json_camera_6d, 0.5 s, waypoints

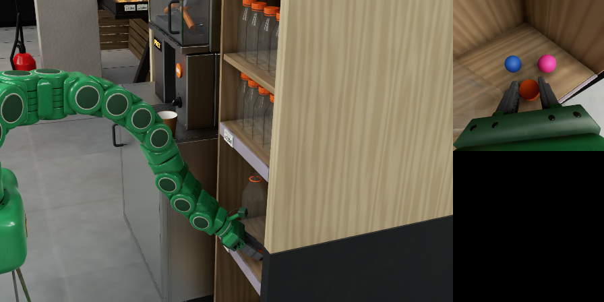R 98 315 1799, 78 59 23, -5 42 -91, 40. Camera 1052, 3 -91 -42
{"arm": {"position": [0.098, 0.315, 1.799], "rotation": [0.629, -0.691, -0.355, -0.053, 0.417, -0.907], "gripper": 0.040}}

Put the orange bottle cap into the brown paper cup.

{"arm": {"position": [-0.007, 0.182, 1.748], "rotation": [0.664, -0.727, -0.174, 0.184, 0.384, -0.905], "gripper": 0.035}}
